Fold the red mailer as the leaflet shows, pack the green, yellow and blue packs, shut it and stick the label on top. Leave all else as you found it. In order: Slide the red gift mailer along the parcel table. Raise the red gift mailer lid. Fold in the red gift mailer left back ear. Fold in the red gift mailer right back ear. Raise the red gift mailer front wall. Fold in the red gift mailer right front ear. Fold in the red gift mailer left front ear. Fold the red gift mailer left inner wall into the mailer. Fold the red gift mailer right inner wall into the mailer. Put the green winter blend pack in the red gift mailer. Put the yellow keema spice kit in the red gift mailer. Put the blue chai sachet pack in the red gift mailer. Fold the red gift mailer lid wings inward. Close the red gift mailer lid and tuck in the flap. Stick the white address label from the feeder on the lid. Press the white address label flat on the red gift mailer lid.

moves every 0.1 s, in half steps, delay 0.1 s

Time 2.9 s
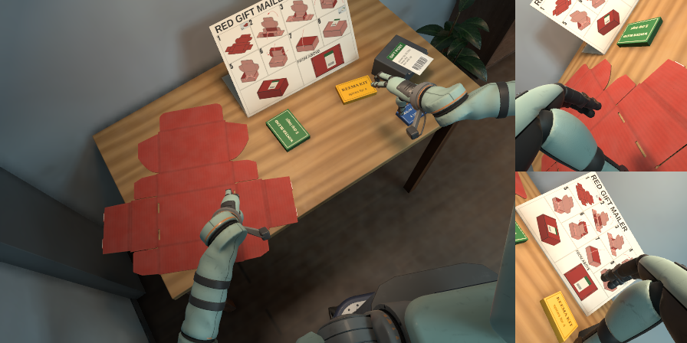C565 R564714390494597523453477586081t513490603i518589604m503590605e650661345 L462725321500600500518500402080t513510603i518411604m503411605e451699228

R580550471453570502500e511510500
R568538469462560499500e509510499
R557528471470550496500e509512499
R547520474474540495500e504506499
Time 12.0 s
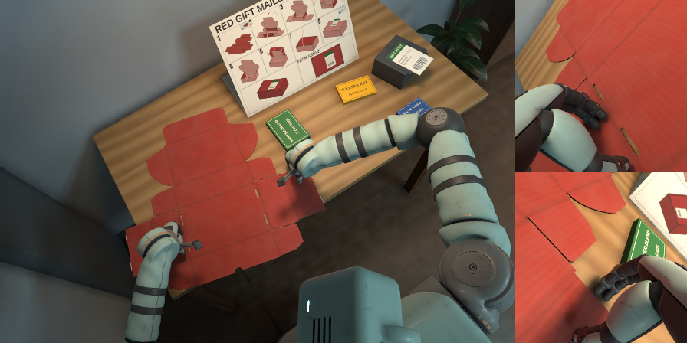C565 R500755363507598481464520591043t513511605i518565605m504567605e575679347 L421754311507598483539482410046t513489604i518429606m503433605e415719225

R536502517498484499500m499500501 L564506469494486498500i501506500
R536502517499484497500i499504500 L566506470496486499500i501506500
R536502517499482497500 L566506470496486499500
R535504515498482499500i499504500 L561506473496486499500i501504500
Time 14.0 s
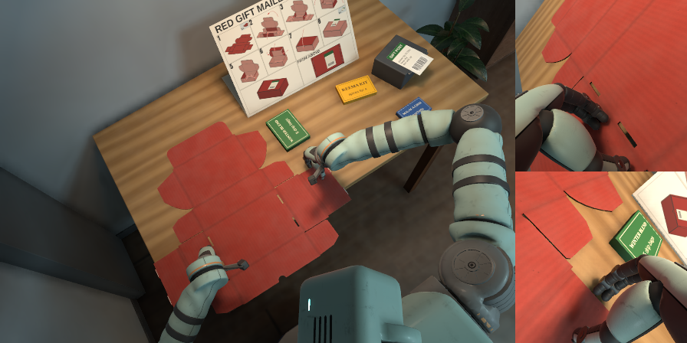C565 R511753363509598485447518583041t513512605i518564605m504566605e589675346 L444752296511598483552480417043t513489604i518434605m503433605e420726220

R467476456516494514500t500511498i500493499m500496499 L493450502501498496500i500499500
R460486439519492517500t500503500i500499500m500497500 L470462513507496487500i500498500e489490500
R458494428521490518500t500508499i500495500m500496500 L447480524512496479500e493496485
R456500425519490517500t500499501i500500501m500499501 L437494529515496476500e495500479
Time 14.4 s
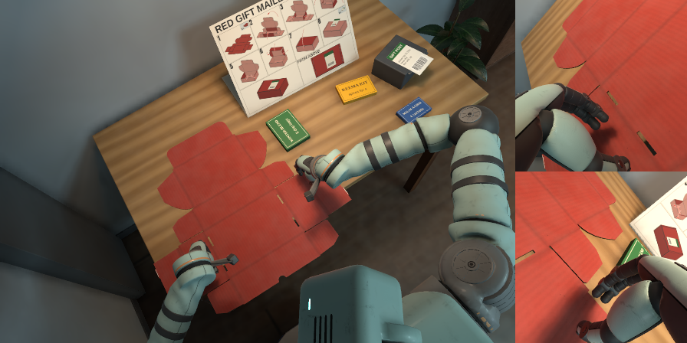C565 R502750350497600500441498580029t513520604i518560605m504562605e587680346 L437746300522597489552479417044t513489604i518433605m503433605e417724219

R456500425519490517500t500502500i500498500m500499500 L434498532518494474500e500502481
R459500424519490517500t501514497i500491498m500494499 L434500532518494474500e502504488
R459500424519490519500t500504500i500496500m499495500 L436500531518494474500e504504495
R458500426521490520500m499495500 L436500531518494474500
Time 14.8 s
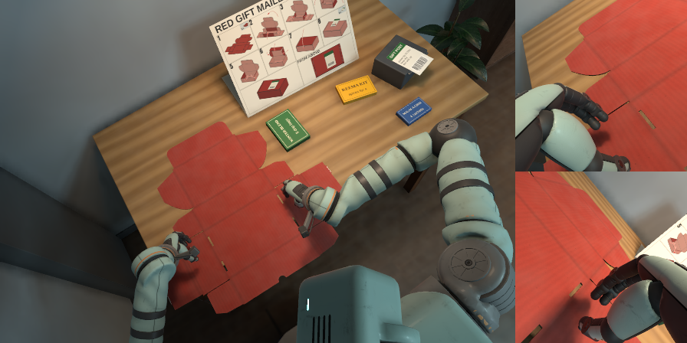C565 R493751336485598513437481575016t513527603i518554604m504558605e579691344 L424746307540592500551478417044t513489604i518432605m503433605e417724217

R458500426521490518500t500499500i500501500m499500500 L436500531518494474500
R458500426519490517500t501513496i499491497m500496498e451562476 L436502531518494474500
R460500427519490517500t500502500i500496500m500495500e450556474 L436502531517494476500
R460502427519490517500t499500502m500496501e450558468 L440502532517494476500
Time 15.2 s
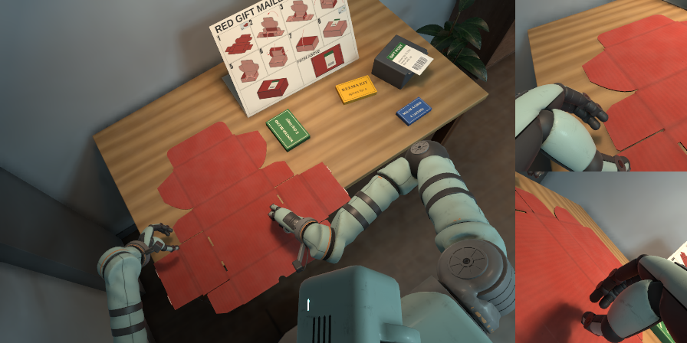C565 R483751321471592526435461566008t514532602i517550604m503554604e569705339 L410746315557581513550478416044t513489604i518432605m503433605e417723220

R460502427521490520500t499497502i500500501m500497501e449556463 L449504531518494474500
R459502428521490520500t500501501i500497501m500495500e450548461 L460506530518494474500
R464504434517490517500t500504499i500498500m501498500e454540463 L470508532515494476500
R477512456511494510500t502516495i500490497m501495498e469524474 L481510531516496474500
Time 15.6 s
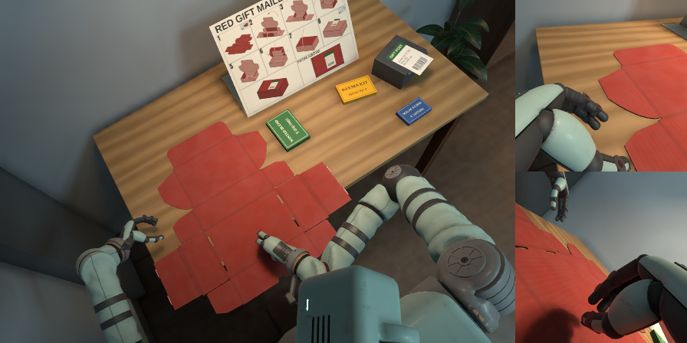C565 R473751306457583536438444554007t513530604i518549605m503550605e558717330 L401747322571566525549479415044t513489604i518432605m503433605e418722229

R492520480505496504500t500501500i500498500m500499500 L487510531516496474500
R500520494t501509496i499493497m500496498 L493510532515494476500
R502520501t499495502i500502501m500500501 L498512529515494476500
R504518501t500503499i500497499m500499500 L498512529516496474500
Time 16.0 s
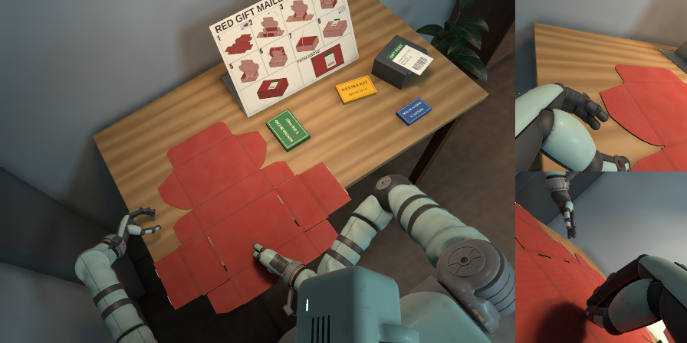C565 R472756303455581538438441552000t513536602i517545604m504547604e556719328 L399750330582546534547479414044t513489604i518432605m503433605e421719239

R503516499t500498501i501500500m500501501 L499512527515496476500
R502512501t499493503i500501501 L505506517507496486500
Rt500491503 L505500504501498496500
Rt500491503
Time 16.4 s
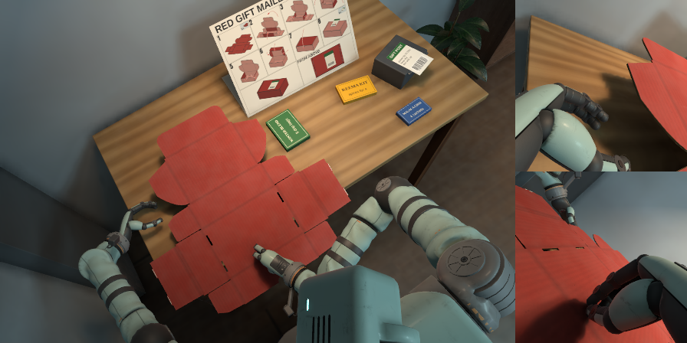C565 R472759303455581538438441552000t513535603i518547606m504547605e556720328 L398751334586533538546479414044t513489604i518432605m503433605e421714247

Rt499492502
Rt499493502
Rt499493501 L503496499
Rt499494501
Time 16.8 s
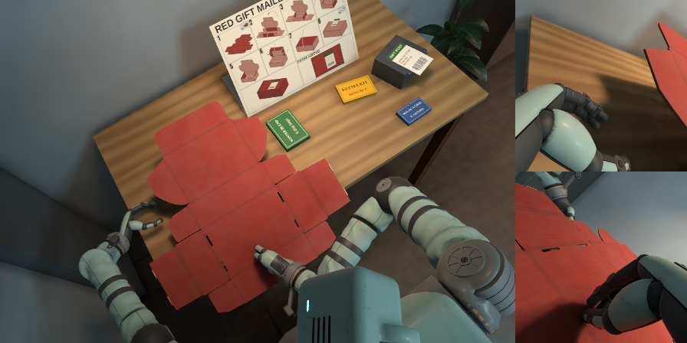C565 R472759303455581537438441552004t513531605i517547606m504547605e557720328 L398751334586533538546479414044t513489604i518432605m503433605e421713247

hold
L513496505
L536496519501502498500
L553498529501504498500
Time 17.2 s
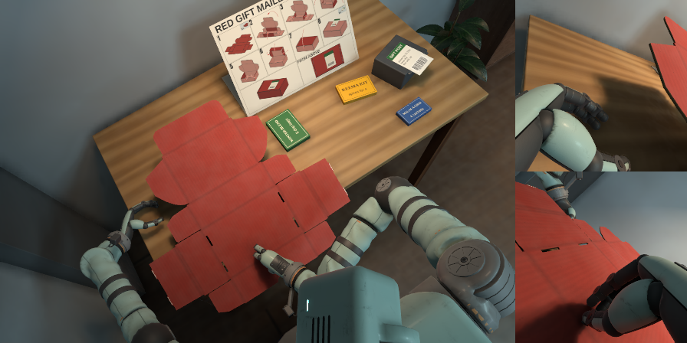C565 R472759303455581537438441552005t513530605i517547606m504547605e557720328 L403752337587533537545479413044t513489604i518432605m503433605e423715248

Rt500497501 L558498533501506498500
L559496536501506496500
Rt500498501 L559496536503506497500
L559498536503504499500
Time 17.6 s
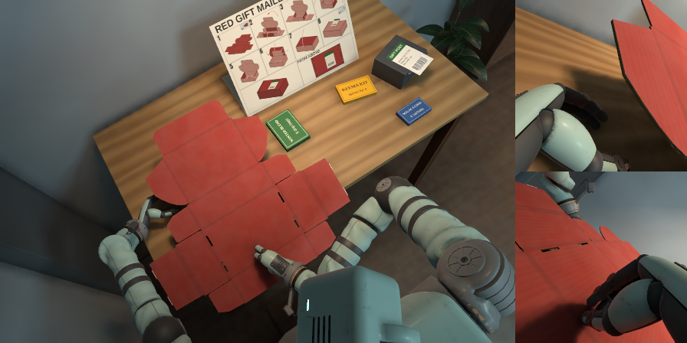C565 R472759303455581537438441552005t513530605i517547606m504547605e557720328 L414752344589530534541479411044t513489604i518432605m503433605e428716252

L560498534501504498500
R499490504500502500500t499499500 L548496527501504498500
R492470510 L525496513
R482460521500504500500e488478515
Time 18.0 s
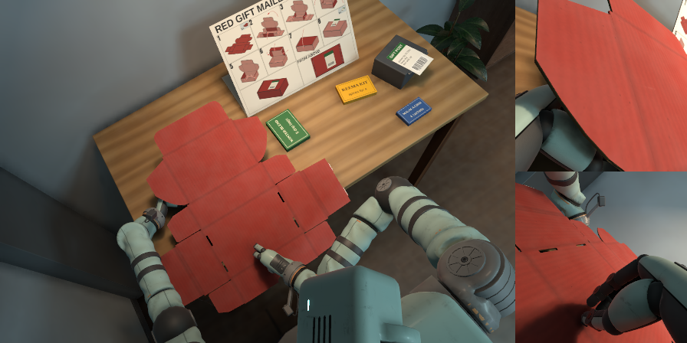C565 R471756304455581538438442552006t512529605i517547606m504547605e556719328 L424752350590529532538479410044t513489604i518432605m503433605e432716256

R472468539t500501499e481466523
R468482550t500502499e484460526
R468492554e486462523
R474502544t500501500e488472515
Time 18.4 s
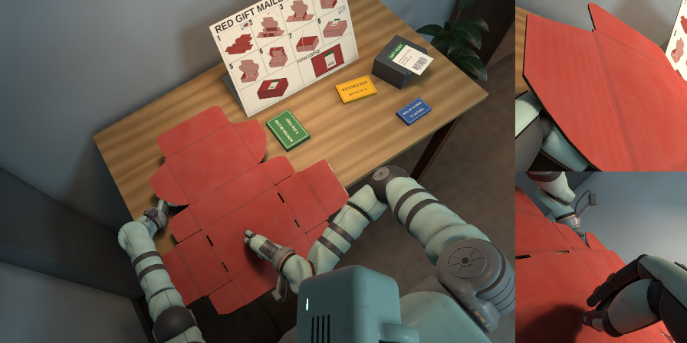C565 R464752315456581538439442553004t512530604i517547606m504547605e553712333 L423752350590529532539479410044t513489604i518432605m503433605e432716256

R488516523e492492504 Lt500499500
R498526506e495504496
R501534503t500498501e496510492
R499532504500500500500t500493502e496510492 L503488497504504501500
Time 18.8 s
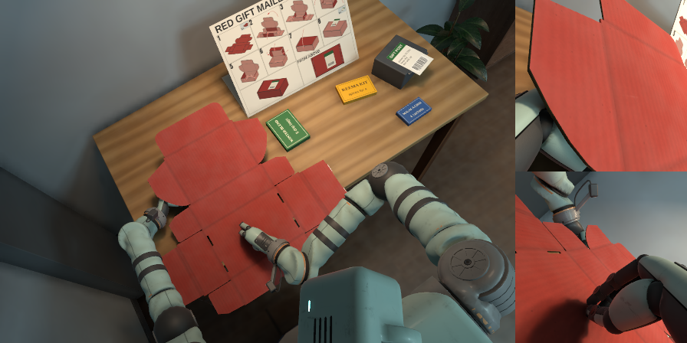C565 R463756317455581539439441553000t514540601i518548606m504547605e552711333 L424752349590529532538479410043t512488604i518432605m503433605e432716256

R499524504t499488504i500499499e496506494 L509470493509512503500
R499518502t499485505 L514458486513516505500t501501500
Rt499482506m500499500 L517454481515518505500
Rt499480506 L521456476517518506500t502502500
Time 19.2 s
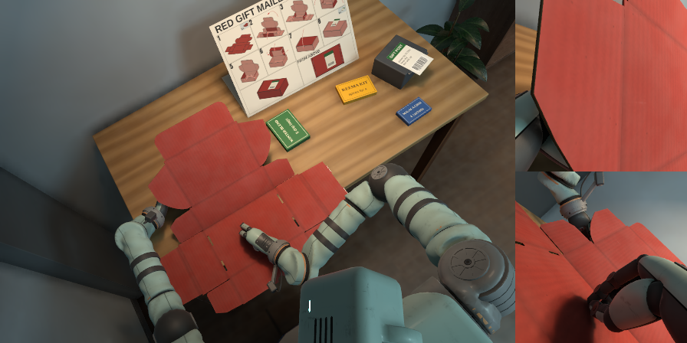C565 R463757317455581539439441553000t513542600i518549606m504548605e552712332 L426745347593529525529489405043t511488604i518432605m503433605e432718253

Rt499478506 L523460472517514506500
Rt499476506 L522464467518510504500
Rt499473506 L523470464516506503500t503503500
Rt498472506 L525476460514500503500
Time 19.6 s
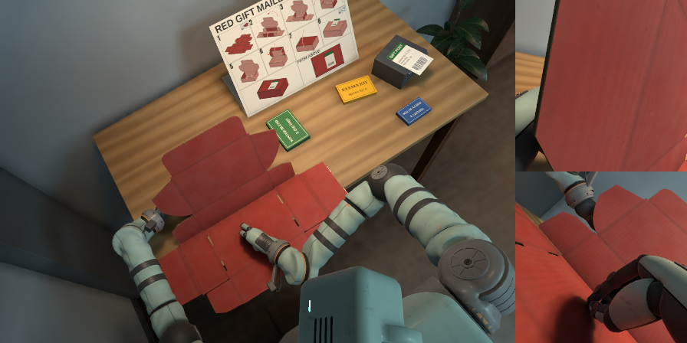C565 R463757318455580539439441553000t514541601i518549606m504547605e552712332 L431737340593530521521503402042t511487604i518432605m503433605e434726246

Rt498470506 L525482458510498501500t504504501
Rt498468506 L526486456506500500500
Rt498466506 L526492456503500499500
Rt499465505 L525500458t502503500
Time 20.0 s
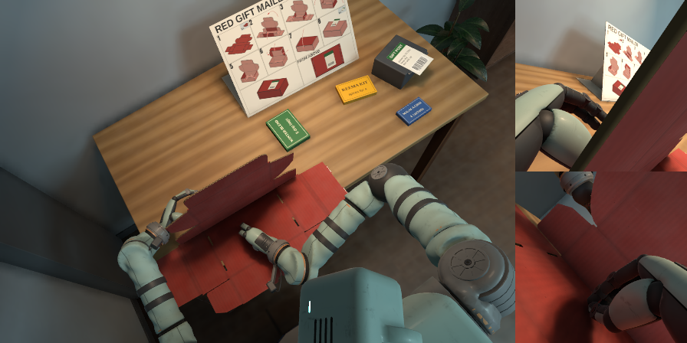C565 R462757318455580539439440553000t513540602i518549606m504547605e552711333 L437735330592530524523509403043t514489605i518432605m503433605e437734235

Rt499463505 L525508458501498498500
Rt499462504 L525514458
Rt499461504 L525518460t500504499
Rt499461504 L519516471500500500500
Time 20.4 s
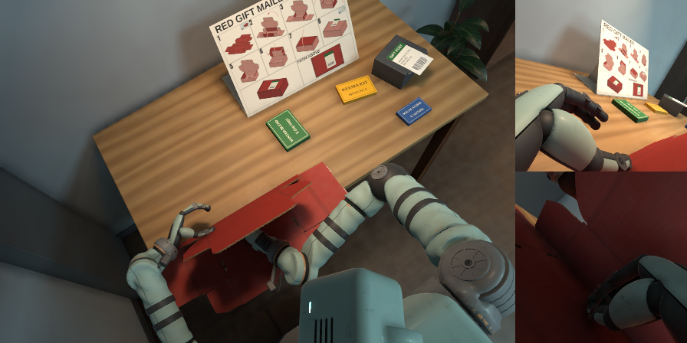C565 R462757318455580539440440553000t513538602i518548605m504547605e552711333 L442738321592529525524509403043t515488605i518432605m503433605e442740225

Rt499460504 L509508486t499504500
Rt499459503 L498496506t498504500
L484482528
Rt499458502 L473476546500502500500t498502500
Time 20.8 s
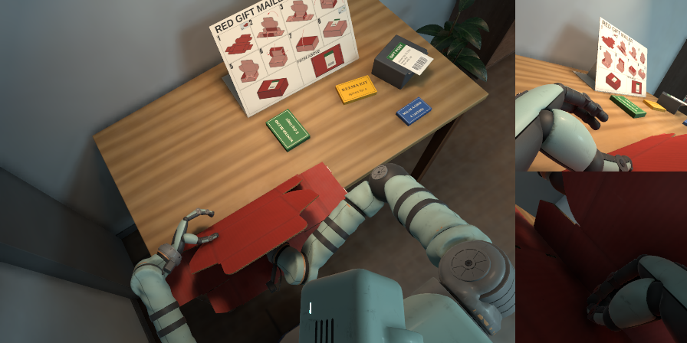C565 R462757318455580539440440553000t514538602i518548605m504547605e552711333 L442737322592529525524509403046t514491604i518432605m503433605e441739226

Rt499459503 L468480554t498501500
L466490554500502500500t498500500
Rt499459503 L462500548t498500500
Rt499458503 L457514532496498499500m500499500
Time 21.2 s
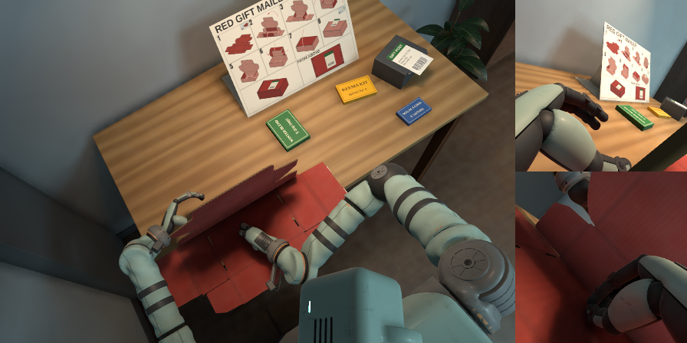C565 R462757318455580539440440553000t514537601i518548605m504547605e552711333 L433736334593528523522508403045t512491604i518432605m503433605e435731238

L454528503494494498500t499500500
L452536481494492498500
L450538474495494496500
Rt499459504 L452538475493494495500i500499500
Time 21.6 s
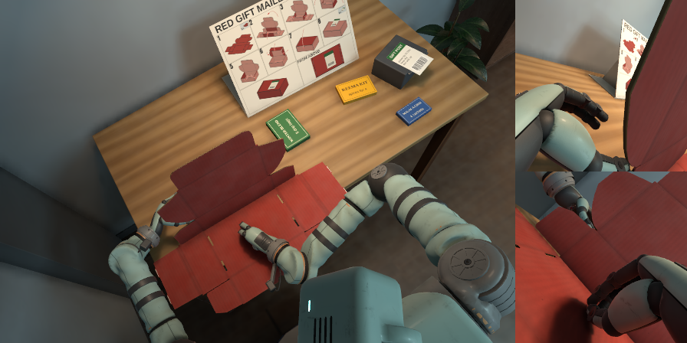C565 R462757318455580539440440553000t514537601i518548605m504547605e552711333 L423743332593527526526504403045t512490604i518432605m503432605e431728240

L454536475493494495500
Rt499460504 L462528480494494498500t501500500
L482512491
Rt499459503
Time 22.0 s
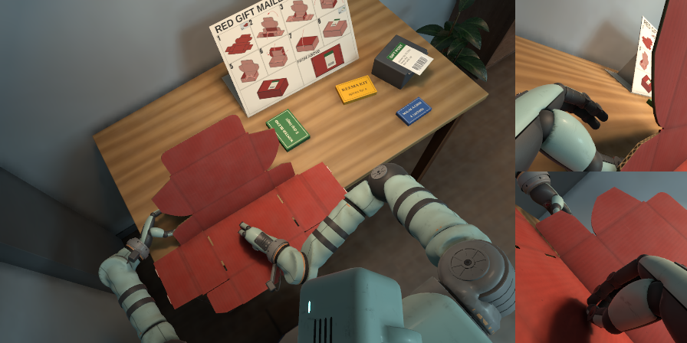C565 R462756318455580539440440553000t514537602i518548605m504547605e552711333 L416750328592526528529500404045t512490604i518432605m503432605e429726239

hold
Rt499458503
L506496494494500498500
L518490479483502494500
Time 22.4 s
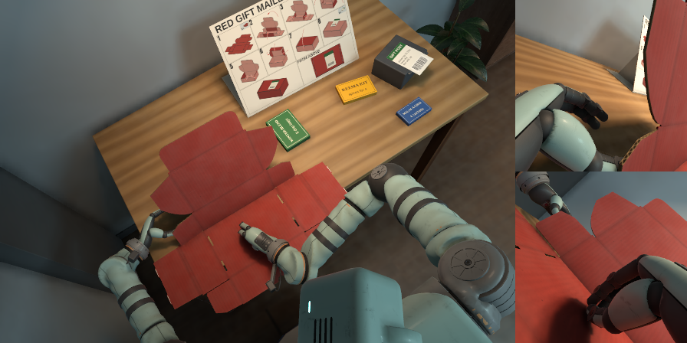C565 R462756318455580539440440553000t513537602i518548605m504547605e552711333 L416749327592526528529498404045t512490604i518432605m503432605e429726238

L530488470472502488500t501504500i500497500m500497500
L537492473466496482500e508524458
Rt500459502 L539494484467494478500t501507500i500496500m500496500e511520470
L542494496477496481500t502507500i500498500
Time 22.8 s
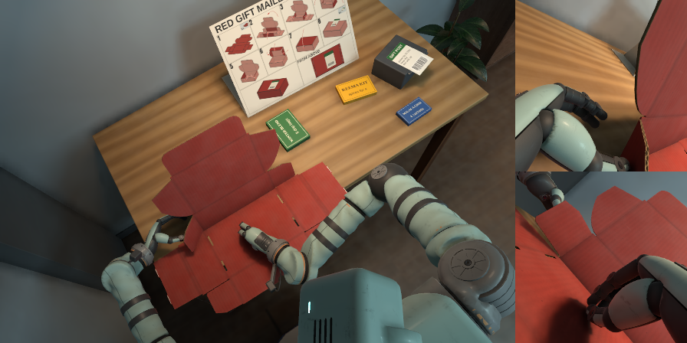C565 R462756318455580539440440553000t513537602i518548605m504547605e552711333 L423748322595521524529473408050t512491604i518429605m503429605e430732229

L542496502487500489500t502504500i500501500m500501500
L532496505498502495500
L526496505503502499500t500496500i500504500m500504500
Rt500459503 L521496505504502501500t500490500i500505500m500502500
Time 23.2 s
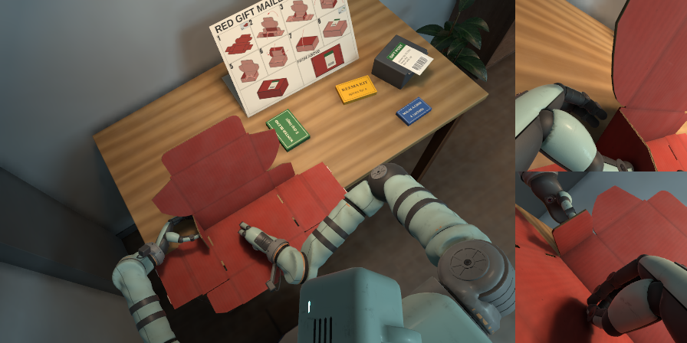C565 R462757318455580539440440553000t514537601i518548605m504547605e552711333 L430747322596517523527467410052t513494604i518430605m503430605e432734228

L516496503503500503500t500480498i500511499m500505499
L512498502503496503500t502468493i499519496m500510498
Rt499460504 L513496500503492503500t502471492i499520496m500511498
Rt500461504 L513496500502490505500t502478491i499517495m500509498
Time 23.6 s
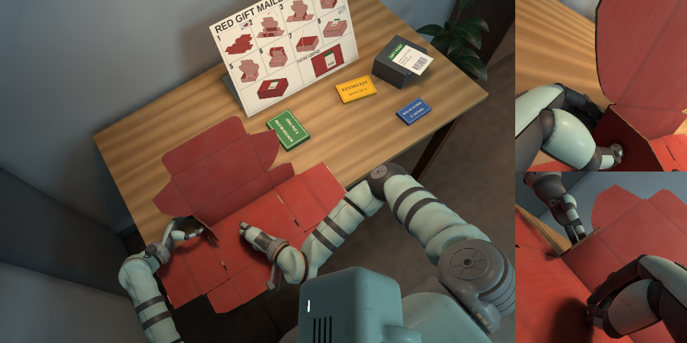C565 R462757318455580539440440553000t514536601i518547605m504547605e552711333 L433747323595519526531470410013t514467600i517443604m503439603e435736226

Rt500462504 L513496500502486507500t501492497i500512497m500505499
Rt500462505 L514496503502484507500t500498501m500506500
Rt500463505 L515498505502482507500t500502502i500508499m500504501
Rt500464505 L516498508502480507500t500504502i500502500
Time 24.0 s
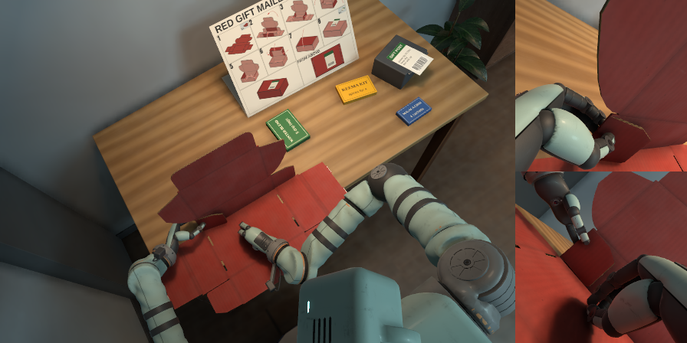C565 R462756318455580539440440553000t513537602i518547605m504547605e552711333 L435747324590523537543473414004t513465601i517450603m503446603e439739222

Rt501463504 L514498509500480506500t500501501i500502501m500502501
L510500508500482506500t500502502i500500501m500501501
L508500507500486506500t500495499i500504500m500502500
Rt500462504 L508500507500488506500t501491497i500507498m500503499
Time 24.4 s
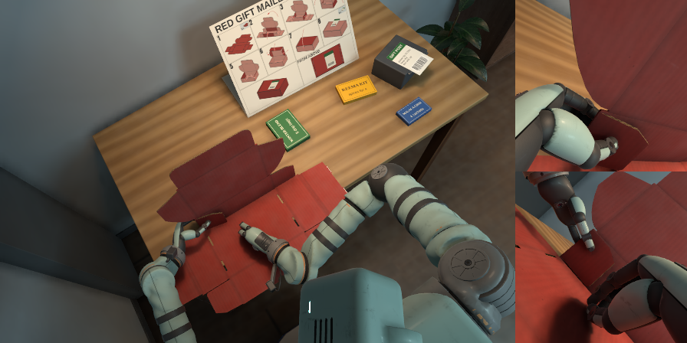C565 R462757318455580539440440553000t514537602i518548605m504547605e552711333 L437747326582528550556476421005t513466602i517450604m503448604e445742220

L506500506501490504500t501494498i500505498m500502499
Lt500498500i500504499m500503500
Rt500461504 L500498500499508497500t500499500i500502500m500501500
L493498491499528491500t500499500i500501500m500499500e462482516
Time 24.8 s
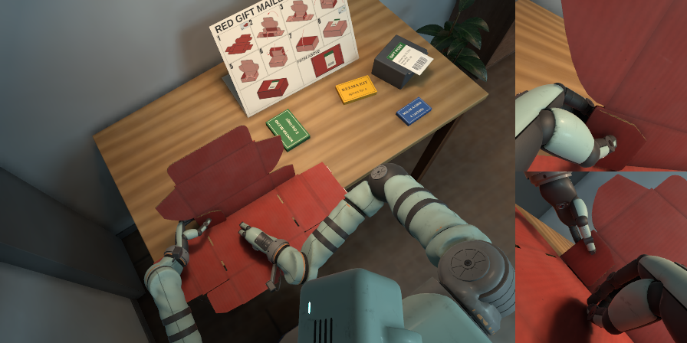C565 R462756318455580539440440553000t514537602i518548605m504547605e552711333 L437747326583528548554475420004t513466602i517450605m503448604e445742220

L483498483501540485500t500500499i500500499e446472526
Rt500460503 L471498481503542486500t500501499i500499499m500499499e441464534
L458498481500538487500t500499499i500502499m500502499
L442496479495530485500t500499500i500502500m500501499
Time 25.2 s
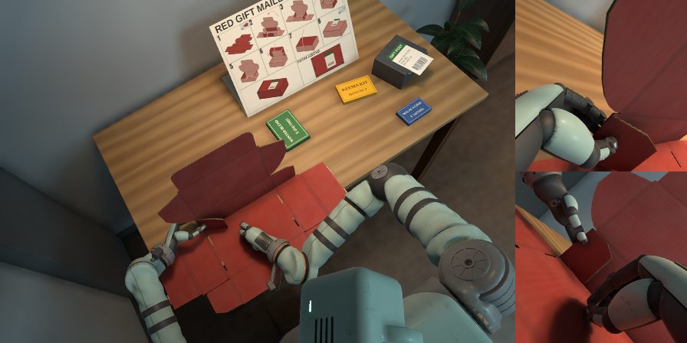C565 R462757318455580539440440553000t514537602i518548605m504547605e552711333 L432747322595519524529472408008t513467602i518448604m503446604e434735226

R505506498493502491500t499460503 L444484472494518500500t500506501i500496500m500495500
R507480498482506479500 L472464460501504528500t500516502i500487501m500488501
R523464506470506470500t499459502i500503500m500503500e510464525 L496450452506496549500t500522502i500482501m500483501
R548464521460506469500t498467500e533446539 L505446449508494556500t500520502i500485501
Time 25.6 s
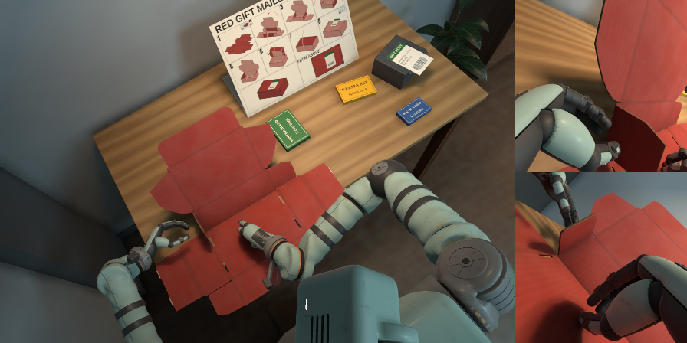C565 R464753319467590529435456562023t515512606i518548605m504548605e553707336 L424742314592534518528476407031t513480604i518437605m503436605e426731220

R566472536453508471500t498484498i500506500m500506500e554436545 L511452455510500556500t500504501i500500501m500501500
R577482546450510474500t498517500e570430542 L519460469511512553500t500503500i500499500m500500501
R581488554449510476500t500505501i500502499m500504499 L527470484509526548500t500503500i500498499m500498500
R582488556449508476500t500498499i500505500m500504500 L535482496504536542500t500505500
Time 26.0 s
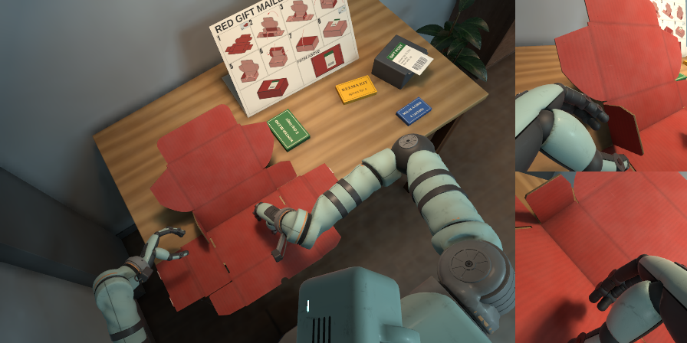C565 R480749327486599496434494575034t512507606i518553605m504554605e568693344 L427734307572567516526495404044t513489604i518432605m503432605e423730212

R581488560449506482500t500498499i500507501m500507501 L540488501502542537500t500503500i500498500m500498500e482480534
R577490570453506494500t500507499 L543492505501546534500t500501500e483480543
R571488580459504509500t500511500i500506500m500506500 L544492507501548534500t500499500i500501500m500501500e483476547
R565488586463500521500t500505500i500502499m500503499 L544492507501548534500e485474548
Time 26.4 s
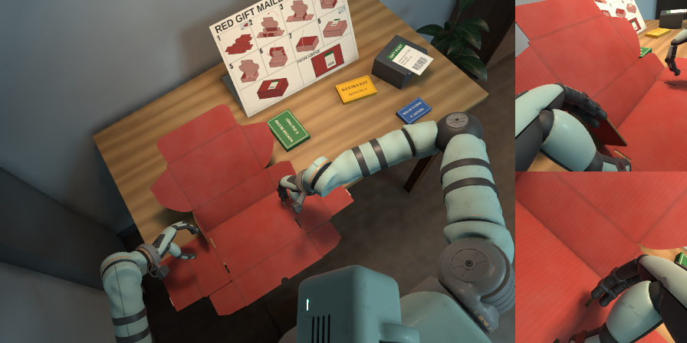C565 R497747342490592462437524574039t513509605i518560606m504561605e588681345 L435733307553585496493499400049t512491604i518430605m503430605e419726219

R555490591468498531500i500500499 L544494507499546534500t500498500i500501500e487474548
R541494595474498538500t500501500i500501500m500501500 L542494506499546534500t500493500i500503500m500502500e491476550
R516500595485492543500t500502500i500503501m500502501 L542496506501546532500t500498500i500501500m500501500
R477510583498484548500t500503500i500504501m500503501 L544504507503546533500i500501500m500501500
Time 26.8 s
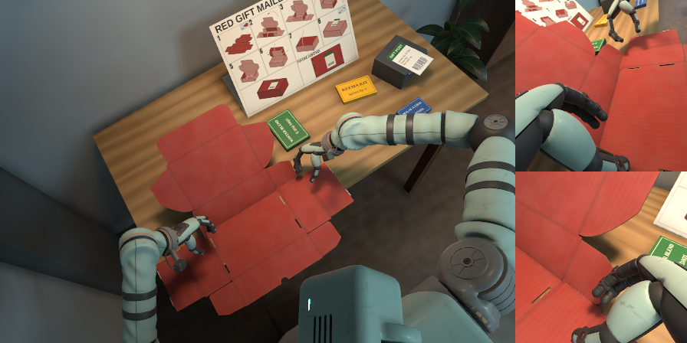C565 R504745362468577445429519567039t513511605i518562605m504563605e599685341 L443733308525595482459493409043t513487604i518432605m503431605e417720230

R451518567508482549500i500503500 L542516508504548531500t500502500m500501500
R444520557511482546500 L540534514509548529500
R455516537509486535500 L538554518512548527500
R475508510504494518500 L537570521514548526500e555538524
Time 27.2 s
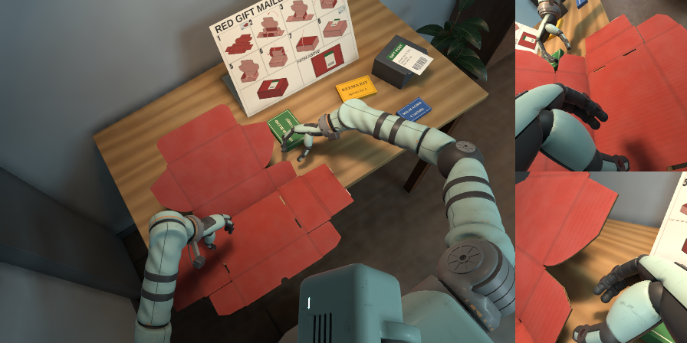C565 R494749377451566444419489558040t513513605i518565605m504565606e585705338 L452743313492599486428484432044t512489604i518432605m503432605e422721238

R491500497502498505500 L532570518514540520500e557540514
R498498493 L522556510511526512500e542532502
L509542503506512506500
L500534500
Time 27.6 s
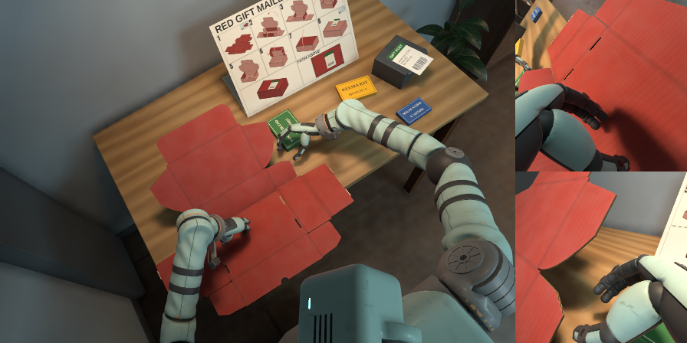C565 R493749376450566444419488558040t513513605i518565605m504565606e584707337 L456755315482598494419482444043t512489604i518433605m503432605e431728239

L499524497
hold
L495520496497500501500
Li501496502
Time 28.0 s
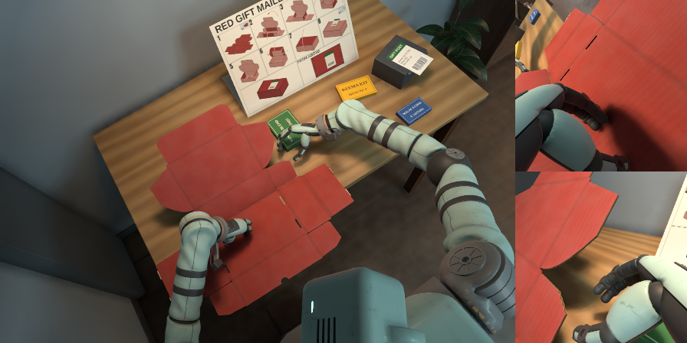C565 R494749376450566444419488558040t513513605i518565605m504565606e583707337 L457755316484599496419484444041t512489604i517436604m503434605e432729238

Li501495502m501497501
Li501493502
hold
R494496498 Li501492502m500496501
Li501491502
R496498499 Li501490502
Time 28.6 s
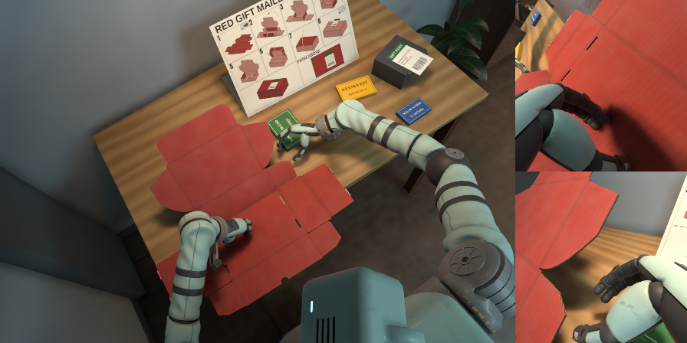C565 R493749376450566444419488557040t513513605i518565605m504565606e583707338 L457755316484599496418485444042t512489605i517436605m504433605e432729238

hold
Li502489501
R497498501 Li502488501
R487504500494502492500t500499500i500502500m500502500
R472514494483506477500t499500500i500501500m500501500 Li502487501
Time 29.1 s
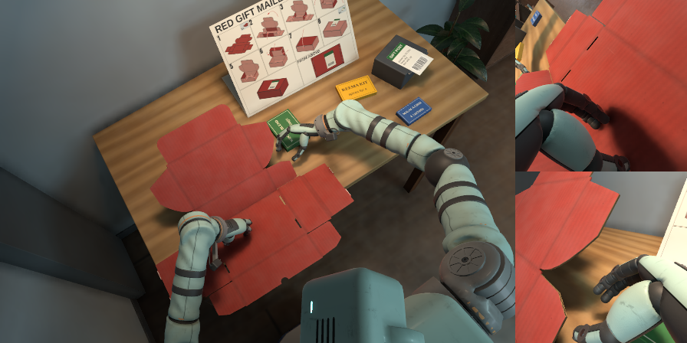C565 R491751376453566442419494559041t513513605i518566605m504566606e581706338 L457755316484599496418485444043t512489605i518436605m504432605e432729238

R465512485475508468500t500497500i500503500m500503500 Li502486500m499498500
R469502472474510465500
R487490466476510472500 Li502485500m499499500
R506482460483508483500t500499500i500499500m500500499
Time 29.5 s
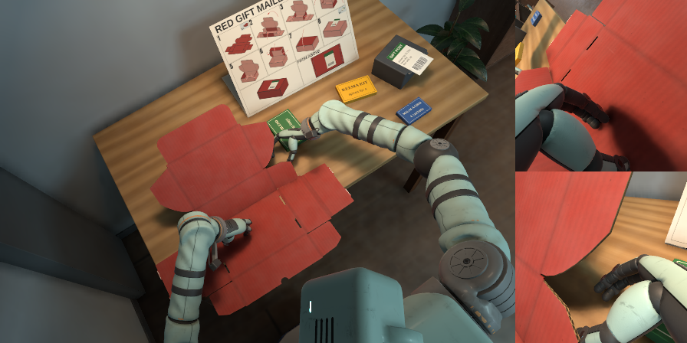C565 R487751369463564433425523563045t512511605i518568605m503568606e577699342 L456755316485599496418485444044t512489604i518435605m503431605e432729238

R513480456484510492500t500497500i500502500m500502500 Li501485500
R512482453482514498500t500499500i500501500m500500499 Lm500501500
R502488452478516503500t501494500i500505500m500504500 Li501484500m500501501
R489494454476514507500t501496500i500501500m500501500
